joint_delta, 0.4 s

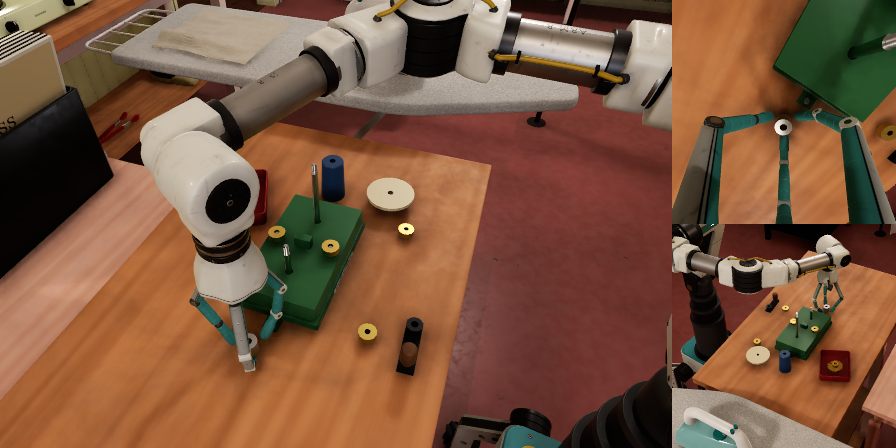R joints 102 1 -99 69 -83 83 60, 554 164 18, 0 0 -100, -99 -14 0, 37, tips 0 -25 199, 22 13 200, -21 13 200. Torso joints 244. Camera 286 424 598, 32 -64 -70, -90 -44 -1

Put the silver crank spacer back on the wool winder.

R500500500499500500494470t500511498i487493497m513492497
